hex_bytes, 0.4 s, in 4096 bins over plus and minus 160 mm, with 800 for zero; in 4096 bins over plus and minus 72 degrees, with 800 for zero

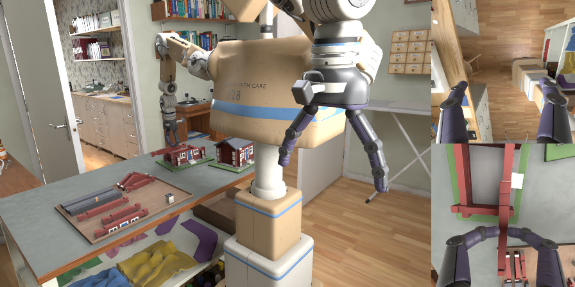R -241 459 1444, 0 100 0, 62 0 -78, 10, tips 0 -13 130, 0 13 130. L 156 176 410, 0 100 0, -71 0 71, 126, tips 0 75 146, 0 -74 147. Base. Camera 575, -2 30 95, 100 5 0

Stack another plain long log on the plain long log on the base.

AD35A38377F9801819FFF8008008008008008007FF8057FF800800800000800800800800800800800800800
